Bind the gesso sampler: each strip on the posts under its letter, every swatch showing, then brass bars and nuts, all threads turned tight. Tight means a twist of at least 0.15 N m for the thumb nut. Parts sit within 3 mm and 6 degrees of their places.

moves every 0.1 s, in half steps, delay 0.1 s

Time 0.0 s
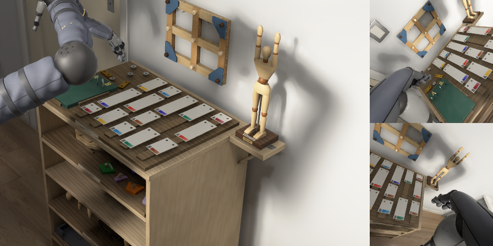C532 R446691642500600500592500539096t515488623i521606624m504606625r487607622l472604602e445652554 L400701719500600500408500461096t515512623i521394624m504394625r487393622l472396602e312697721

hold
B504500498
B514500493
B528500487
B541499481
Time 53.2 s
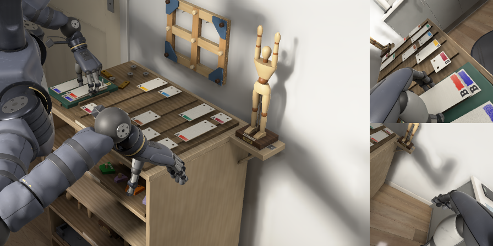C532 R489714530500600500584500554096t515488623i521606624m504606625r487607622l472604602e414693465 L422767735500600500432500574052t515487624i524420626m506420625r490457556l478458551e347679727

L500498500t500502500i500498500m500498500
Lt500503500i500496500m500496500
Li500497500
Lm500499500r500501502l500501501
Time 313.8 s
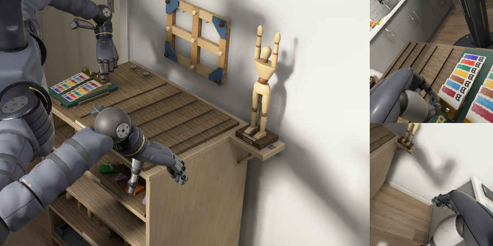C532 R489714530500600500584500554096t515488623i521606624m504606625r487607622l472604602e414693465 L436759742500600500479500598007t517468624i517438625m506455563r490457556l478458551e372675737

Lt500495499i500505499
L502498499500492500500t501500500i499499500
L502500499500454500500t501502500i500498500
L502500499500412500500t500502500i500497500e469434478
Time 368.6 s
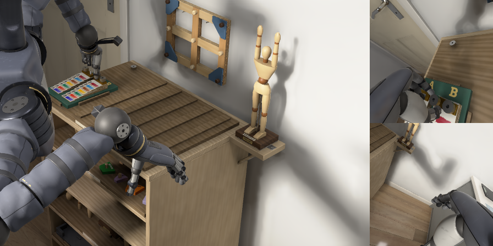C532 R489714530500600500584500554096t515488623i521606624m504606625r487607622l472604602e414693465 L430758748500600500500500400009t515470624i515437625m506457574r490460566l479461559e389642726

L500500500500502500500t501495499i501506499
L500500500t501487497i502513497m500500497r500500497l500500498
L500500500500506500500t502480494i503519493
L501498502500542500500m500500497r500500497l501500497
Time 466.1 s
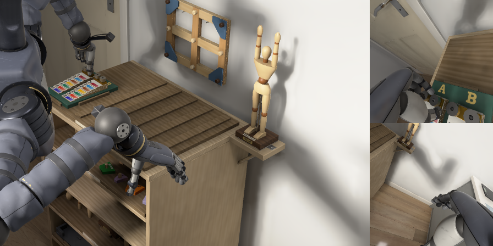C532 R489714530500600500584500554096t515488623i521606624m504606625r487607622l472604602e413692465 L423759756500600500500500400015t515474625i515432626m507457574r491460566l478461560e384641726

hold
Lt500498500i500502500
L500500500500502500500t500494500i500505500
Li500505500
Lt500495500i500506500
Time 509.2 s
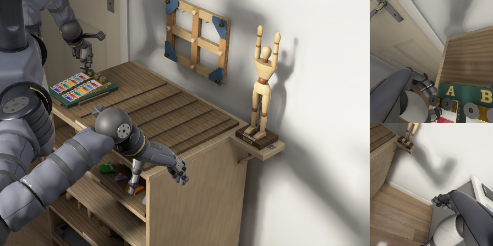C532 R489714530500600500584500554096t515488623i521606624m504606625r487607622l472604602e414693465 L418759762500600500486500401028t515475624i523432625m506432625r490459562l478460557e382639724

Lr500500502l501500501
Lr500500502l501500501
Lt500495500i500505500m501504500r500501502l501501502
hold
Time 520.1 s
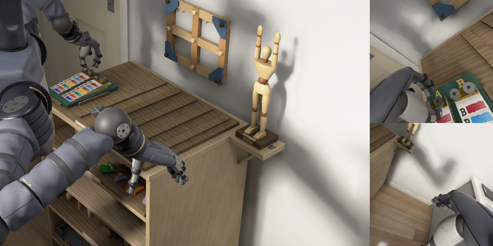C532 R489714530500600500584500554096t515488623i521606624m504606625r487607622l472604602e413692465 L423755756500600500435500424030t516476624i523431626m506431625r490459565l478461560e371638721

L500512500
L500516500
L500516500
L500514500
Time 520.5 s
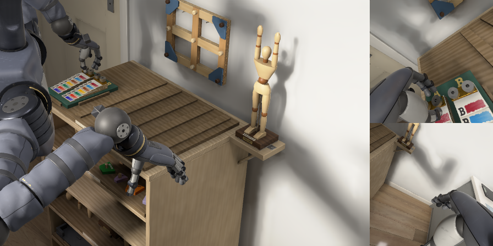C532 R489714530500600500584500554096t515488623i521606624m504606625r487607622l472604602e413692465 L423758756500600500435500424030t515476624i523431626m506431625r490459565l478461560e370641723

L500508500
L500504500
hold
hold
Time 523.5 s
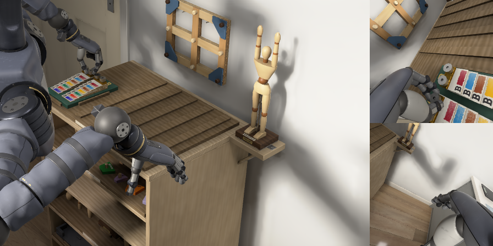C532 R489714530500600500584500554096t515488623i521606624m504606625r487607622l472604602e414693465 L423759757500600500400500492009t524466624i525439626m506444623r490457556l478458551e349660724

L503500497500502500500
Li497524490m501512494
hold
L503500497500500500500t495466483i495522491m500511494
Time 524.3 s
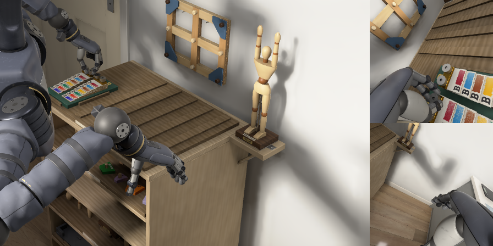C532 R489714530500600500584500554096t515488623i521606624m504606625r487607622l472604602e414693465 L423759756500600500400500494008t523465623i528439626m505445624r490457556l478458551e349660724

Lt497477490i494515494m500507496r500501502l500501501
Lt493495498i496504498m501496500r500501504l501502505
L504500499500490500500t492508501i498495499m502489502r500502508l501502508
L504500499500458500500t492509501i499494499m502488502r500501505
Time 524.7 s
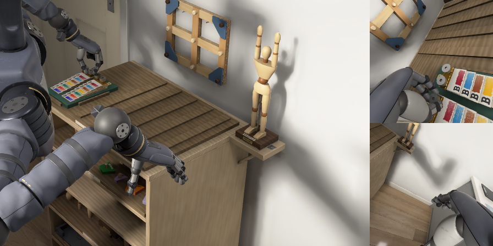C532 R489714530500600500584500554096t515488623i521606624m504606625r487607622l472604602e414693465 L423759756500600500400500492015t521468624i524437626m505440624r490458560l479460555e350659724

L502498499500426500500t492508501i499494500m502489502
L502496499500410500500t495505500i499497500m501496500r500500502l500500502
L502496499500404500500t499501500e596430501
L498500499502426499500t501499500m500501500r500500502
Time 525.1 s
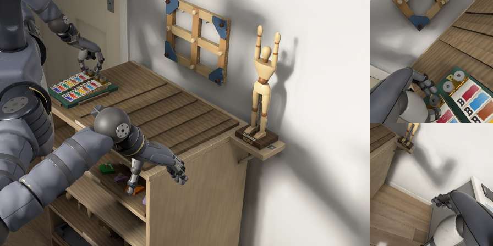C532 R489714529500600500584500554096t515488623i521606624m504606625r487607622l472604602e413693465 L424759756501600499424500435030t513476624i523432625m506431625r490459564l478461559e365644723

L494502500502464501500m500501500
Lt501499500r500501501
hold
hold
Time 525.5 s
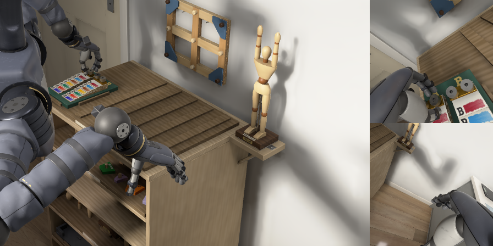C532 R489714530500600500584500554096t515488623i521606624m504606625r487607622l472604602e414693465 L423759756500600500436500423028t514475624i523432625m506432625r490460566l478461560e369642723

Lt501495500i500504500m500505500
hold
L500500500500502500500t500495500i500504500m500505500
Lt500501500i500505500m500505500
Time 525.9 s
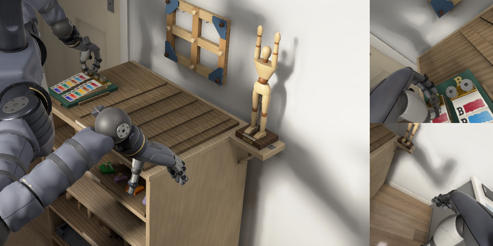C532 R489714530500600500584500554096t515488623i521606624m504606625r487607622l472604602e414693465 L423759756500600500435500424020t515471625i523436625m506437625r490460566l478461560e369642723

L501500502500502500500t500501500m500505500
Lm500505500
Lt501491498i500503499m500503499
L498500499500504500500t502476492i499509496m499508495r500500498l500500498
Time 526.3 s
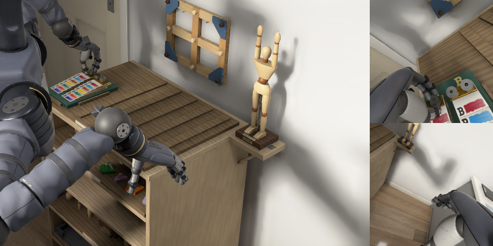C532 R489714530500600500584500554096t515488623i521606624m504606625r487607622l472604602e414693465 L423759756500600500435500424017t515472625i524439625m506441626r490460566l478461560e369643723

L499500498500516500500t504464484i497516493m499514491r500500497l501500497
L500500500500528500500t505463482i497519492m499517490
L501500502500532500500m499517492r500500497l501499497
L502500499500534500500t505465483m499516492r500500497
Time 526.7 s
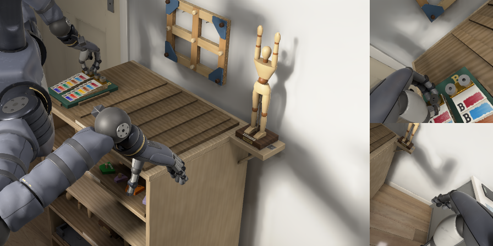C532 R489714530500600500584500554096t515488623i521606624m504606625r487607622l472604602e414693465 L423759756500600500423500437012t516468624i525439625m506443624r490460562l479460556e364645723

L502500499500534500500m499514493l500500498
L501500498498534501500i495520492r500500497l500500498
L501500498500534500500
L502502501500534500500t501466484r500499497l500499498
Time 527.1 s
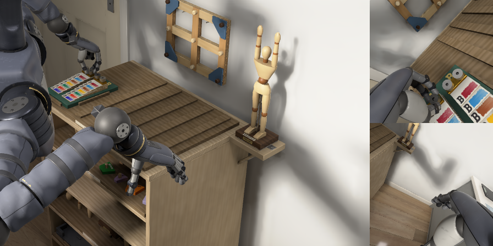C532 R489714530500600500584500554096t515488623i521606624m504606625r487607622l472604602e414693465 L423759756500600500409500459011t518467623i524439625m503444624r491460559l479460554e357650723

L502502501500534500500
L502502501500532500500
L502502501500532500500t498467484i497522491m502511494r499499499l500499498e476534503
L502502499500532500500
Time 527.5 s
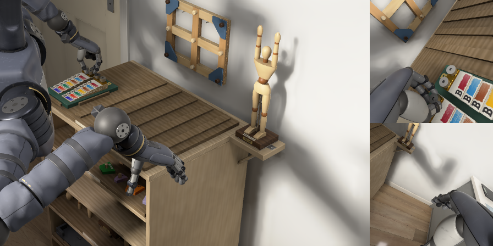C532 R489714530500600500584500554096t515488623i521606624m504606625r487607622l472604602e414693465 L423759756500600500402500482009t521466623i522438625m503446623r490459557l478459552e351656723

L502502499500522500500t495467483i498523490r499499499
Lt493467484m501509495r500498499
L503500497
Lt491468484i494521491m501509495
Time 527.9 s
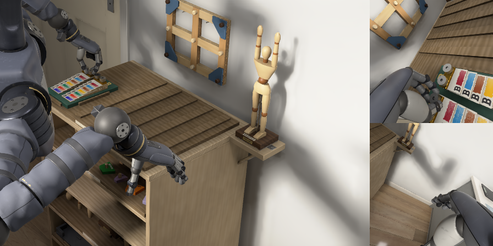C532 R489714530500600500584500554096t515488623i521606624m504606625r487607622l472604602e414693465 L423759756500600500400500492008t522465623i528439625m504446623r490457556l478458551e350659724

L503500497500502500500
hold
Lt490468484
L503500497498502501500
hold
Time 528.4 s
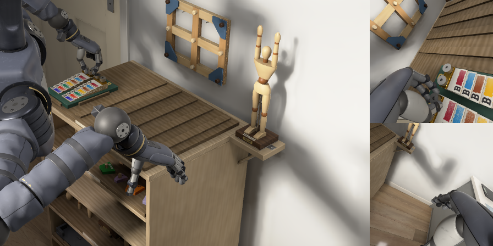C532 R489714530500600500584500554096t515488623i521606624m504606625r487607622l472604602e414693465 L423759756500600500400500492008t521465623i527439625m504446623r490457556l478458551e350659724

L503500497499502498500t489468484
hold
L503500497500502500500t488468484i493522491
hold
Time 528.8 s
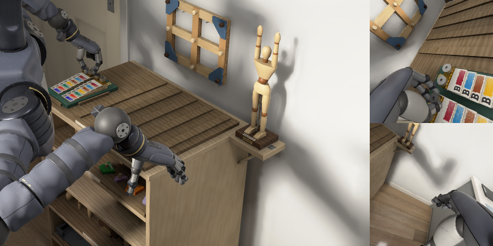C532 R488714530500600500584500554096t515488623i521606624m504606625r487607622l472604602e414693465 L423759756500600500400500493009t520465623i527439625m504445623r490457556l478458551e350659724

hold
Lt495483494i498512496m501506498
Lt501500500i502501500m500501500
L504502499500500500500t501501500i501499500m500499500
L503502497500492500500t500502500i501498500m500497500
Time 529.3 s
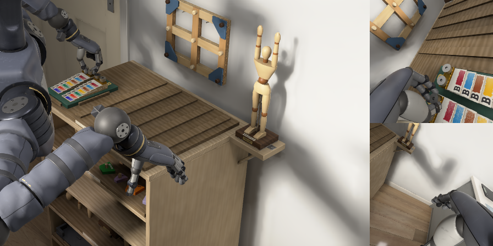C532 R489714530500600500584500554096t515488623i521606624m504606625r487607622l472604602e414693465 L423759756500600500400500494012t521468624i525437626m504445624r490457556l478458551e350659724

L501500498498458501500t499502499i500496499m500495500
L501498498498422501500t497505500i500494500m500491501r500501502l500501501
L503496497500404500500t495505500i499497500m501489501r500504503l501503503
L502496499502402499500m502493501r500501505l500501504e594432501
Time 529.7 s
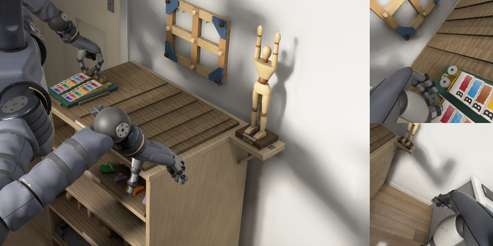C532 R488714530500600500584500554096t515488623i521606624m504606625r487607622l472604602e414693465 L423759756500600499410500456023t519472624i525432626m504437624r490458557l478459551e361647723

L498500501502430499500i499500500r500501504l500501503
L496502501501470502500t499500501i499500500r500499505l500501506
hold
L498500501r500500503
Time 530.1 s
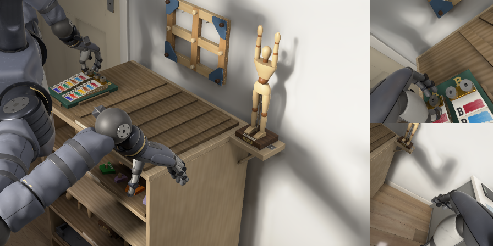C532 R489714530500600500584500554096t515488623i521606624m504606625r487607622l472604602e414693465 L423759756500600500436500423028t516475624i524432626m506432625r490459563l478461557e370642723

Lt499498500i500503500m500501500r500501503
Lt499494500i500506500m500504501r500501502
Li500506500
Lt500494500i500506500m500505500
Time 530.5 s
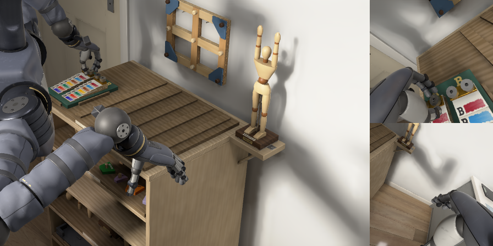C532 R489714530500600500584500554096t515488623i521606624m504606625r487607622l472604602e414693465 L423759756500600500436500424021t515472625i524436626m506435626r490460566l478461559e369642723

L500500500500502500500t500500499i500506499m500506499
Li500501499m500506499
L500500500500502500500m500503500
Lt501485496i498507498m500503498r500500499
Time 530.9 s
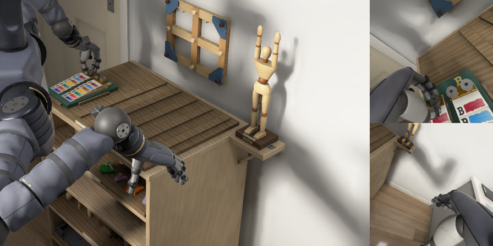C532 R489714530500600500584500554096t515488623i521606624m504606625r487607622l472604602e414693465 L423759756500600500435500424018t515472624i524439625m506440626r490460566l478461559e369642723

L499500498500502500500t503472491i497513496m500509495r500500497l501499498
L500500500500512500500t503469489i497515495m499512494l501499497
L501500502500524500500t504472489i498516494r500500497
L502500501500532500500r500500497l501500498
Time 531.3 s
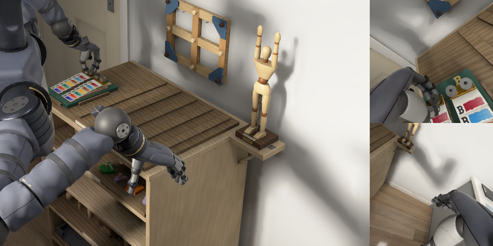C532 R489714530500600500584500554096t515488623i521606624m504606625r487607622l472604602e414693465 L423759756500600500430500429013t514468624i524439626m505441625r490460563l479460557e366644723

L502500499500534500500t505472489i497517494r500500497l501500498
L501502498500534500500t504470487i496518493r500500497l500500498
L501502498500534500500t503466485i495520492m501510495r500500497l500500498
L503502497500534500500t503463482i495523490m500511494l500500498
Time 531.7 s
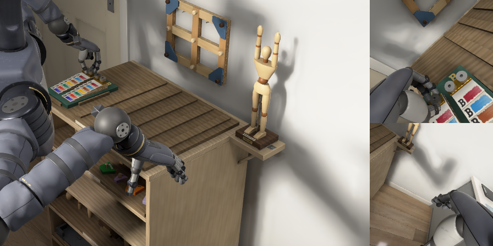C532 R489714530500600500584500554096t515488623i521606624m504606625r487607622l472604602e414693465 L423759757500600500415500448011t517468624i525438626m505444624r490460560l479460554e359648723

L503502495498534499500r500499498l500499498
L503502495498536499500i497524490m500509495l500499498
L503502497500536500500t501464482i498525489r499499498
L505502494500536500500
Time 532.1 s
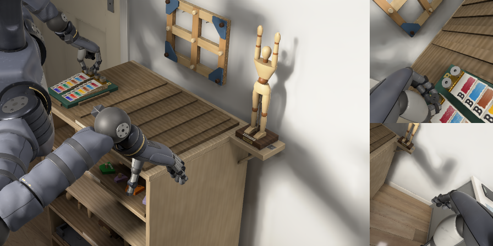C532 R489714530500600500584500554096t515488623i521606624m504606625r487607622l472604602e414693465 L423759757500600500403500474010t520467624i520437626m505446623r490459557l479459552e353654723

L505502494498534501500t497464482i500526489m500507496r499499499l500499499
L505502494498524501500i504527488r500498499
L504502493500512500500t494465482i502527488
L504500493500506500500
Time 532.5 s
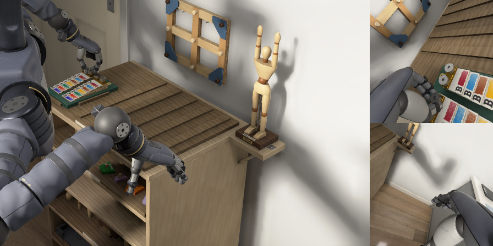C532 R489714530500600500584500554096t515488623i521606624m504606625r487607622l472604602e414693465 L423759757500600500400500490010t521467624i521437626m505447622r490458556l478458551e351658724

Lt493464482i499527488m501506497
hold
L504502493498504501500
Lt491465482i501528488m500506497
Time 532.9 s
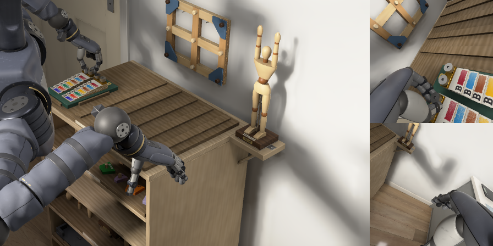C532 R489714530500600500584500554096t515488623i521606624m504606625r487607622l472604602e414693465 L423759757500600501400500492010t521466624i518437626m506447623r490457556l478458551e351658724

hold
Le494508500
L504502491498504501500t491464482i498526489m500505497
hold
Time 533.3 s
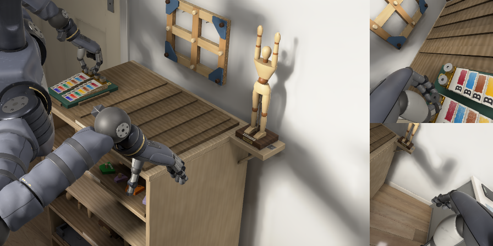C532 R489714530500600500584500554096t515488623i521606624m504606625r487607622l472604602e414693465 L423759757500600501400500492011t517467624i523437626m506446623r490457556l478458551e350659724

L502500493t497467484i499527489m500506497
Li502529487
hold
Lt499471487i499526488
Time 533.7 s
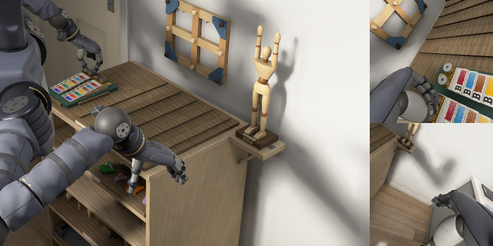C532 R489714530500600500584500554096t515488623i521606624m504606625r487607622l472604602e414693465 L423759757500600501400500493009t513465623i523437626m506446623r490457556l478458551e350659724

Lt498486495i498511496m500502499
Lt500500499i499500500m500499500
L503500495498502499500t501501500i500498500m500498500
L502500493498498499500t501502500i499497500m500497500
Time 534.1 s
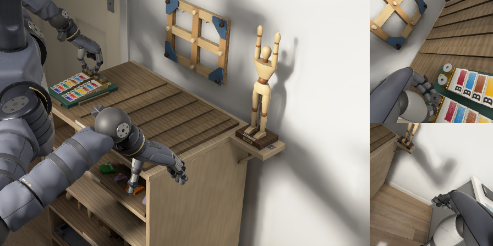C532 R489714530500600500584500554096t515488623i521606624m504606625r487607622l472604602e414693465 L423759757500600500400500493012t512467623i521436626m506445623r490457556l478458551e350659724

L501500496500470500500t501502500i499496500m500496500
L501500496500430500500t502506500i501494500m500491501r500501502l500501501
L503496495500404500500t503506500i502498499m500489501r500502506l501502505
L501496498500398500500i503500499m501493501r500501505l500501504e592428500
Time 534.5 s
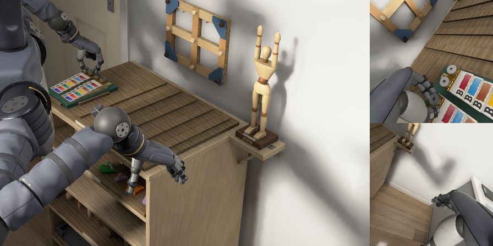C532 R488714530500600500584500554096t515488623i521606624m504606625r487607622l472604602e414693465 L423759756500600500408500460024t513472624i521431626m506437624r490458557l478459552e359648723

L498500499500422500500t501501501r500501503l500501503
L496502501501462502500i501501500r500500502l500500502
Lm500500501r500500502
Lr500500502l501500502
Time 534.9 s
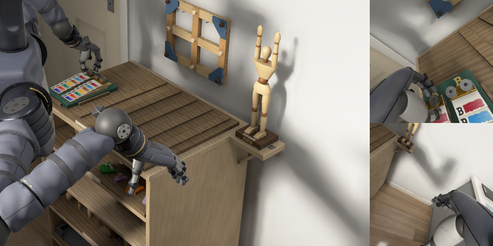C532 R489714530500600500584500554096t515488623i521606624m504606625r487607622l472604602e414693465 L423759756500600500436500423028t515475624i523432625m506432625r490459562l478460556e369643723

Lr500500502
Lt500494500i500504500m500505500r500501503l501501503
L499500498
Lt500495500i500505500m500506500
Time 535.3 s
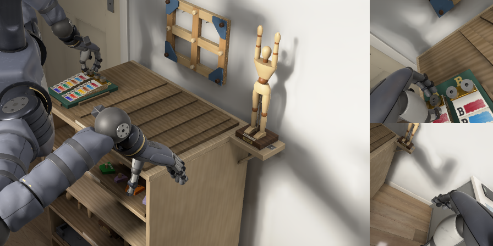C532 R489714530500600500584500554096t515488623i521606624m504606625r487607622l472604602e414693465 L423759756500600500436500423022t515472625i523434625m506435626r490460565l479461559e369643723

L500500500500502500500t501500500i500505500m500505500
Lt500501500i500502500m500506500
L500500500500502500500t501491498i500503499m500503498
Lt502475491i499509496m499508495r500499498l500499498
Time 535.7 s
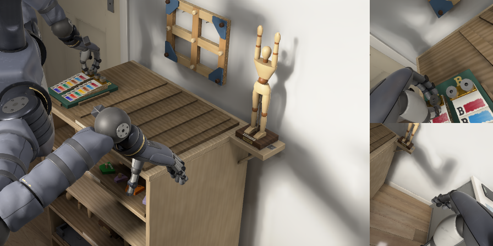C532 R489714530500600500584500554096t515488623i521606624m504606625r487607622l472604602e414693465 L423759756500600500435500424017t515471625i523438625m506440626r490460566l479461560e368643723

L500500500500502500500t503469488i498512495m499511494r500500497l501500497
L501500502500510500500t503472489i498512496r500500497l501500497
L502498501500522500500t503471488i498514495m500512494r500500497l501500497
L502498501499530498500t503468485i497516494m500513493r500500497
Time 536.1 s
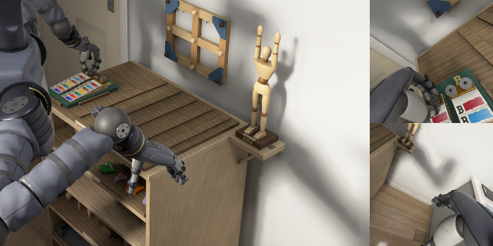C532 R489714530500600500584500554096t515488623i521606624m504606625r487607622l472604602e414693465 L423759756499600500431499428013t516467624i524438625m506441624r490460563l479461557e366644723

L502500501499534498500t503465483i497518493m500515493r500500497l500500498
L502500501500534500500t501463482m499515493r500500497l500500498
L502500499500534500500i497519493m499514493l500500498
L504500499500536500500r500499497l500499498
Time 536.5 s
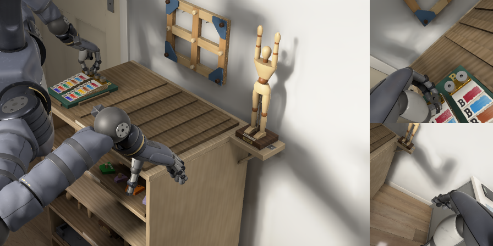C532 R488714530500600500584500554096t515488623i521606624m504606625r487607622l472604602e414693465 L423759756500600500416500446012t520467624i524438625m506443624r491460559l479461554e359648723

L504500499500536500500t497464482i497520492
L503500497500536500500
L505500496500536500500t493464482m499511494r499499499l500499499
L505500494500536500500
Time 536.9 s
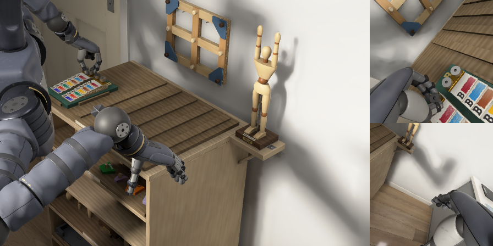C532 R489714530500600500584500554096t515488623i521606624m504606625r487607622l472604602e414693465 L423759757500600500404500473008t516466624i525437625m506448621r490459557l479460552e354653723

L505500494499536498500i496522491m500503499r499499499l500499499e478534504
L505500494499528498500
L505500494500516500500
Lt504466483i495527489m500503500r500499500
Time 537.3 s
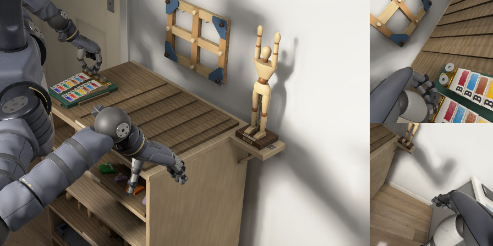C532 R488714530500600500584500554096t515488623i521606624m504606625r487607622l472604602e414693465 L423759757501600500401501490005t513463623i524436626m506450621r490458556l478459551e351658724

L504500493498506501500
hold
hold
hold
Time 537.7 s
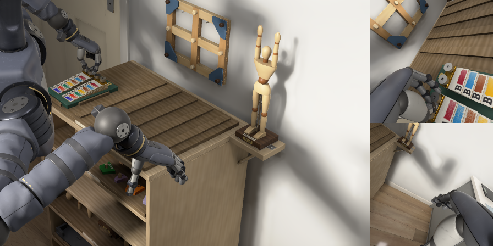C532 R488714530500600500584500554096t515488623i521606624m504606625r487607622l472604602e414693465 L423759757500600500400500491002t513462623i532440625m505451622r490457556l478459551e351658724

L505500494500504500500t505466482i487523489m500502499
hold
L505500494498506501500t507466482i488525488
hold
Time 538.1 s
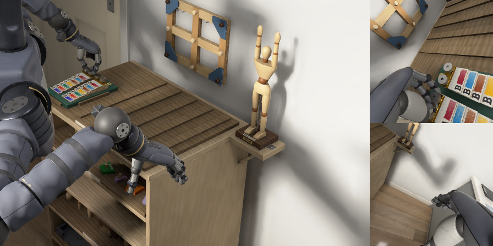C532 R488714530500600500584500554096t515488623i521606624m504606625r487607622l472604602e414693465 L423759757500600500400500493004t512462623i527436626m505451622r490457556l478459551e351658724

hold
Lt508466482i495527488m501500500
Li498530487m501499501
hold
